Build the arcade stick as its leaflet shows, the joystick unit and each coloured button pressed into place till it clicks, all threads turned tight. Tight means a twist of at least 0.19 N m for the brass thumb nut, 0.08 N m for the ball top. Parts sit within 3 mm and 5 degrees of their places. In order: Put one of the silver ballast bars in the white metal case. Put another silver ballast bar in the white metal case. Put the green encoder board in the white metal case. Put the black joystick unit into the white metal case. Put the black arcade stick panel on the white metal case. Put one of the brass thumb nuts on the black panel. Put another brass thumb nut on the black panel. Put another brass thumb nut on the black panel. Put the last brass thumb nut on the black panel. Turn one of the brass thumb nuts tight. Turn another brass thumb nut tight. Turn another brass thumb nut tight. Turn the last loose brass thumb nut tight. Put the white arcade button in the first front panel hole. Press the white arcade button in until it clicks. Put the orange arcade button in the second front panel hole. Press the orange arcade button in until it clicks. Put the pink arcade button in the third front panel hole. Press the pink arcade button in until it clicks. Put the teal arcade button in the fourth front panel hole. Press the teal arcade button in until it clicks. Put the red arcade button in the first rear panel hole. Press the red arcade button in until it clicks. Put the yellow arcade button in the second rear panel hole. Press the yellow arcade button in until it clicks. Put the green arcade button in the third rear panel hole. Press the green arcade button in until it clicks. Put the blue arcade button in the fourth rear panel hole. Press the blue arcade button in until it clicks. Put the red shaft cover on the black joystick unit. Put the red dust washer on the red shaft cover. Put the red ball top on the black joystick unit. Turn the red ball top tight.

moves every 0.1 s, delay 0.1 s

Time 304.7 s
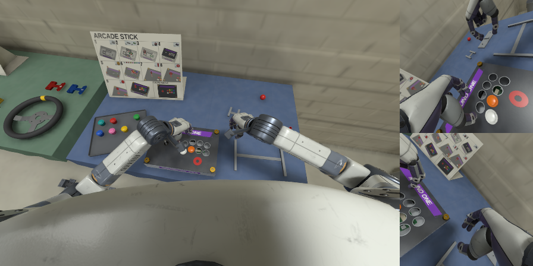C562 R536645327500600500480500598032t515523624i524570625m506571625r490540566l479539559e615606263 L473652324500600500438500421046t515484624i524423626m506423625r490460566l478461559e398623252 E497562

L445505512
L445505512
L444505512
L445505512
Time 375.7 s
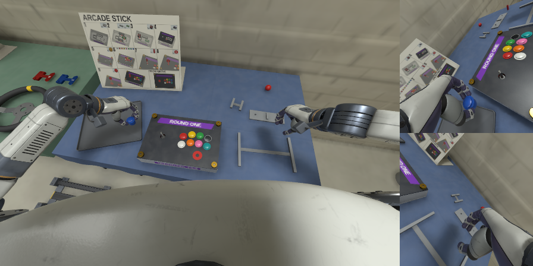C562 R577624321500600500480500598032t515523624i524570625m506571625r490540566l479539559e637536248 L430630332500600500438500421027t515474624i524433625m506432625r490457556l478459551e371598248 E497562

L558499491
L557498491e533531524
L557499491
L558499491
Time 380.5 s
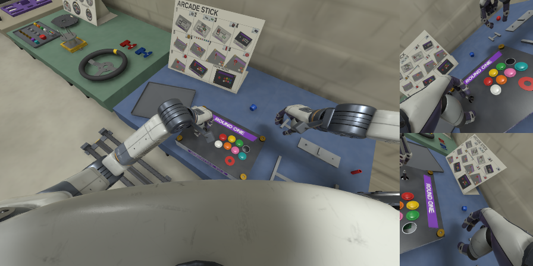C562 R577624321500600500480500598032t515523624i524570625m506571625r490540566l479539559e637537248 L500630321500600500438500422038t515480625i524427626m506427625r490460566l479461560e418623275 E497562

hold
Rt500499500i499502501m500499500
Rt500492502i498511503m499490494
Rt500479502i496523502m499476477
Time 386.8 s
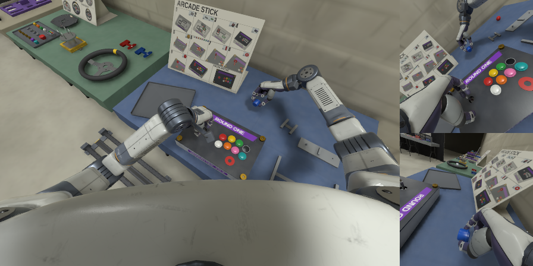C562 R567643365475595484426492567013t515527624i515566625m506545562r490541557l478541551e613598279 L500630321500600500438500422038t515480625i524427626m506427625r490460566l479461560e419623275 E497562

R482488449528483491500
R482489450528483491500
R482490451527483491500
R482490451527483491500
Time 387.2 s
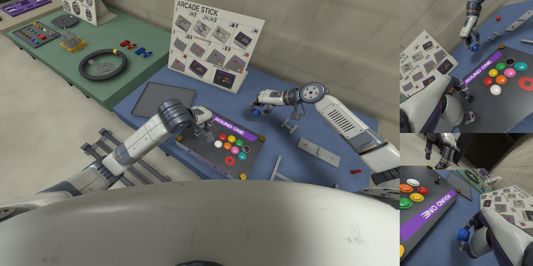C562 R561639349487598514413482545013t515527624i515566625m506545562r490543556l478542550e623595263 L500630321500600500438500422038t515480625i524427626m506427625r490460566l479461560e419623275 E497562

R483490450527482491500
R484491451527482491500
R485492453527484491500e520445478
R486493457524485492500e516444489
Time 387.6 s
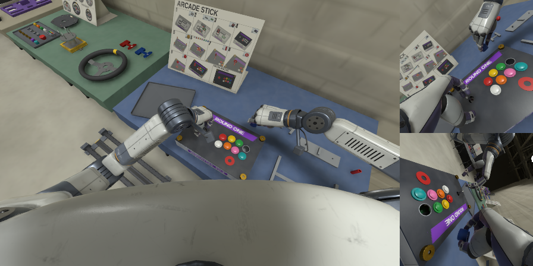C562 R555634330492588548403483515013t515527624i515566625m506545562r490543556l478542550e633581246 L500630321500600500438500422038t515480625i524427626m506427625r490460566l479461560e419623275 E497562

R486495464519487494500e509461494
R488497470516489496500e503485485
R490498473514491496500
R492507472515491495500
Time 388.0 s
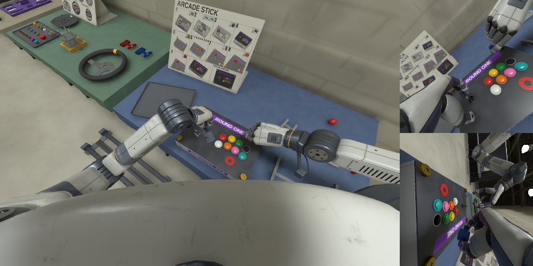C562 R549631315488571570401491493013t515527624i515566625m506545562r490543556l478542550e637566238 L500630321500600500438500422038t515480625i524427626m506427625r490460566l479461560e419623274 E497562

R492521470517490493500
R493530476514491495500
R496529487
R499520496502498499500
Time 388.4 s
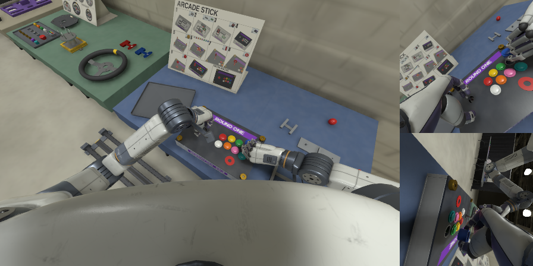C562 R547640307484557580402500481013t515527624i515566625m506545562r490543556l478542550e635573230 L500630321500600500438500422038t515480625i524427626m506427625r490460566l479461560e419623275 E497562

R500510499
hold
R500500500
hold
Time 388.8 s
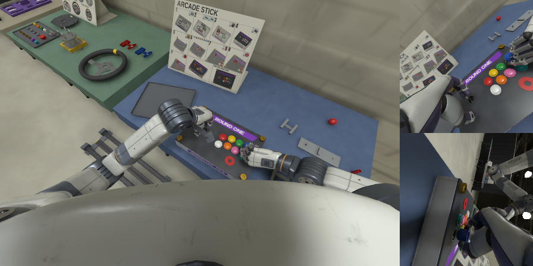C562 R547643306484557581402500480013t515527624i515566625m506545562r490543556l478542550e635575230 L500630321500600500438500422038t515480625i524427626m506427625r490460566l479461560e419623275 E497562

hold
hold
R500500500
R501502501
R503504502
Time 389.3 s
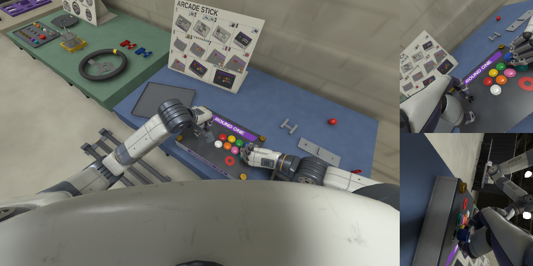C562 R547643307484557580402500481013t515527624i515566625m506545562r490543556l478542550e635575230 L500630321500600500438500422038t515480625i524427626m506427625r490460566l479461560e419623275 E497562

R503506502
R503505501
R502503501
hold
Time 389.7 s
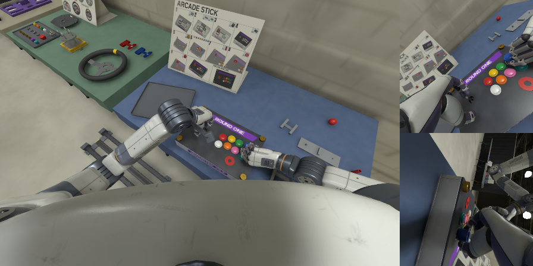C562 R548645307484557580402500481013t515527624i515566625m506545562r490543556l478542550e635574231 L500630321500600500438500422038t515480625i524427626m506427625r490460566l479461560e419623275 E497562

hold
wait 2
R500501500
R500502500
R500503500
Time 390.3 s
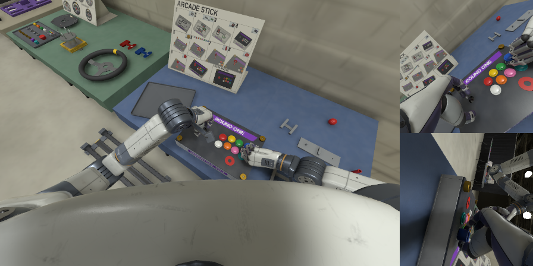C562 R548646307484557580402500481013t515527624i515566625m506545562r490543556l478542550e635574232 L500630321500600500438500422038t515480625i524427626m506427625r490460566l479461560e419623275 E497562

R499503500
R499503500
R500503500
R500503500
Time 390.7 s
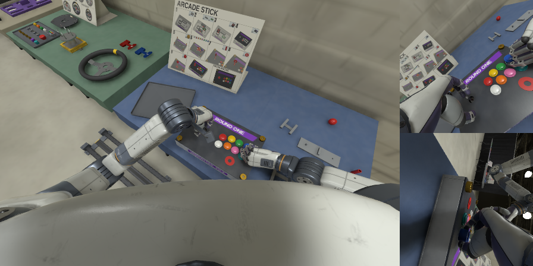C562 R548647307484557580402500480013t515528624i515566625m506545562r490543556l478542550e635575232 L500630321500600500438500422038t515480625i524427626m506427625r490460566l479461560e419623275 E497562

hold
hold
hold
Rt501510498i501490498
Rt500503499i500497499
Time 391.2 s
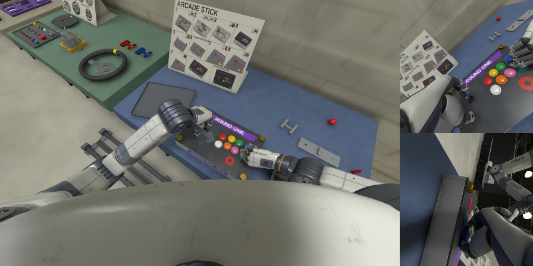C562 R548647307484557580402500481013t515527624i515566625m506545562r490543556l478542550e635576232 L500630321500600500438500422038t515480625i524427626m506427625r490460566l479461560e419623275 E497562

Rt500499500i500501500
Rt500497500i500503500
Rt500496500i500504500
hold
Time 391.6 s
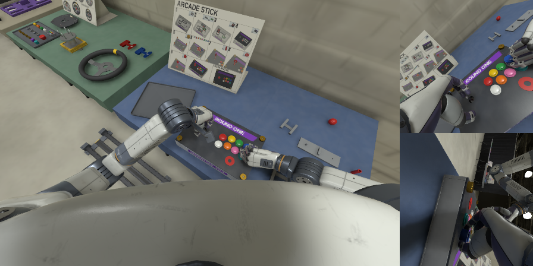C562 R548647307484557580402500481017t515525624i515569625m506545562r490543556l478542550e634576232 L500630321500600500438500422038t515480625i524427626m506427625r490460566l479461560e419623275 E497562

Rt500497500m500500501r500499501l500500501
hold
Rm500499504r500498502l501498503
Rt500499500i500501500m500499507r500497503l500499503
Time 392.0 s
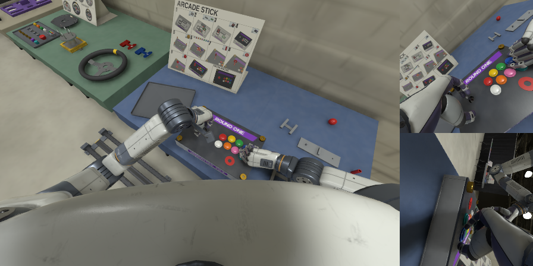C562 R548647307484557580402500481021t515522624i515571625m506545563r490542557l478542551e634576232 L500630321500600500438500422038t515480625i524427626m506427625r490460566l479461560e419623275 E497562

Rm500498507r500499506l501498505
Rm500500506r500500504l500499503
Rm500500504r500500503l500500502
Rr500500502l500500502
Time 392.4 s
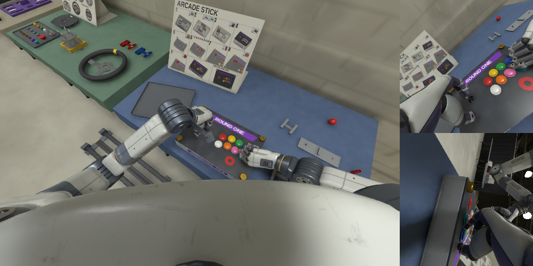C562 R548647307484557580402500481021t515521624i515573625m506543571r490540562l478540556e634576232 L500630321500600500438500422038t515480625i524427626m506427625r490460566l479461560e419623275 E497562

R500495500m500500502r500500502
R500485500r500500502
R503475499500501501500r500500502l501500502 L504501499500501500500
R507468499499503501500r500500502 L511502498500503500500
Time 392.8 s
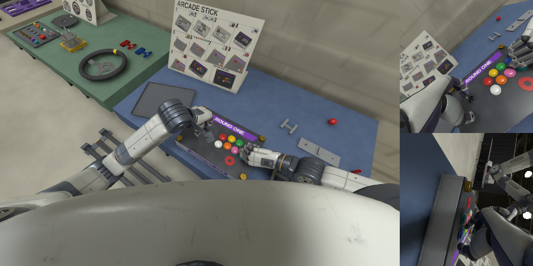C562 R548643307484557580402500481021t515521624i515573625m506543574r490540564l478540558e635572231 L500630321500600500438500422038t515480625i524427626m506427625r490460566l479461560e419623275 E497562

R511466499498504500500e503474485 L517502497500504500500
R514476500497506499500l500499501e498488474 L518502497500504500500
R514488499498505500500e491506463 L516502497500503500500
R513495498499505501500e487515461 L514502497500503500500
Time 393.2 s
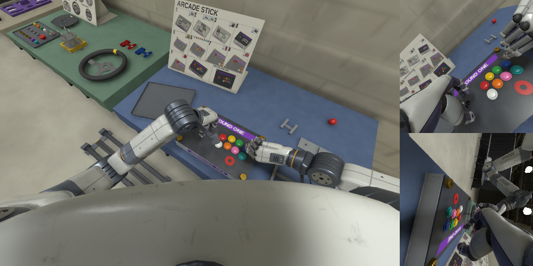C562 R552633307489560579401500487021t514521624i515573625m506543574r490540566l479539560e635567222 L507632320500600499434499425038t515480625i524427626m506427625r490460566l479461560e423623276 E497562

R513496498498504502500e487514465 L514501497500503500500
R513497498498505501500e487512470 L514502497500504500500
R514498499498505501500e487510474 L514502497500504500500
R513499499498505501500e487510477 L514502497500503500500
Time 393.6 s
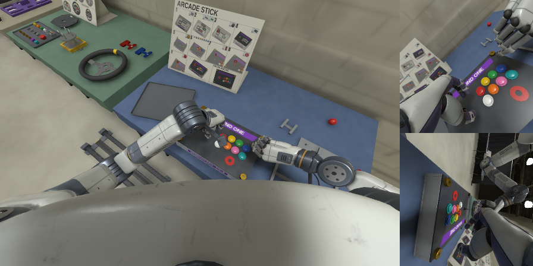C562 R558631306493562578400498493021t515521624i515573625m506543574r490540566l479539560e630572209 L512632319500600499430499428038t515480625i524427626m506427625r490460566l479461560e427623278 E497562

R515498499497505501500e487509477 L516502497501503500500
R528497497495510501500e477513466 L529505495501507500500
R543496496492516502500e468517457 L545506492500511499500
R552496494491519503500e463520458 L555508489500513500500
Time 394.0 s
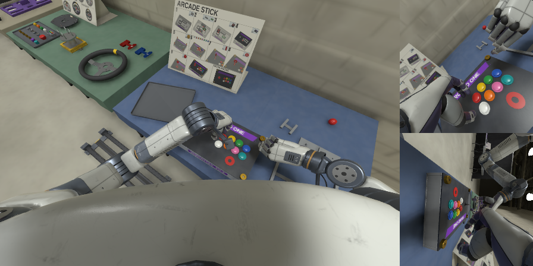C562 R565630306498565576400496501021t515521624i515573625m506543574r490540566l479539560e625575201 L519633318500600500427500432038t515480625i524427626m506427625r490460566l479461560e432623279 E497562

R554495494491520503500e463524467 L558508488500513500500e538491515
R554495495491520503500e465528478 L557508489500513500500e531481525
R553495496490520503500e469531489 L553508490500512499500e526472532
R553496496490520503500e474533498 L539512493500509499500e516475527
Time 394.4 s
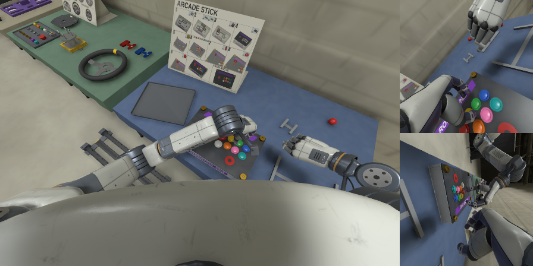C562 R589628303516575564405493532021t515521624i515573625m506543574r490540566l479539560e607588186 L545637313499600500414499449038t515480625i524427626m506427625r490460566l479461560e449616289 E497562

R554496496490520503500e479534506 L523516496500505499500e507483517
R554495495490520503500e485532513 L508512498500502499500e500493508
R553494494490522504500e496519513 L502505500
R544494489491525506500e497512508
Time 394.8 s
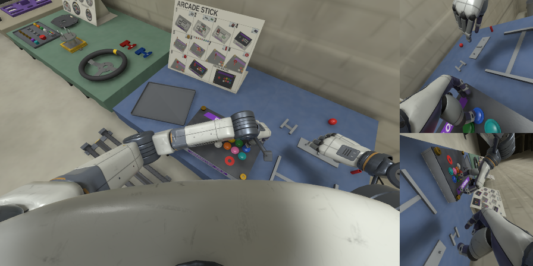C562 R612627300528584546419495558021t515521624i515573625m506543574r490540566l479539560e601600190 L553642311500600500411500455038t515480625i524427626m506427625r490460566l479461560e451612294 E497562

R535494484491527508500e493512504
R523493480492529511500e488510499
R513493478493529512500
R505494476495529513500
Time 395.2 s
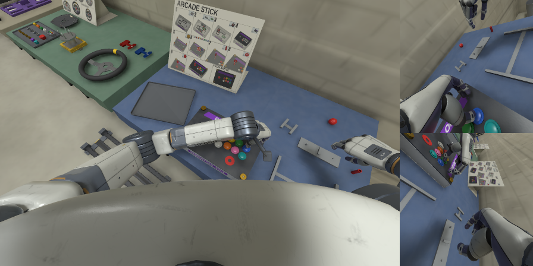C562 R625625292529593524447495585021t515521624i515573625m506543574r490540566l479539560e597603189 L553642311500600500411500455038t515480625i524427626m506427625r490460566l479461560e451612294 E497562

R501494474496529514500
R499494473496530514500
R498494474495529514500
R498494474496529514500e482503491
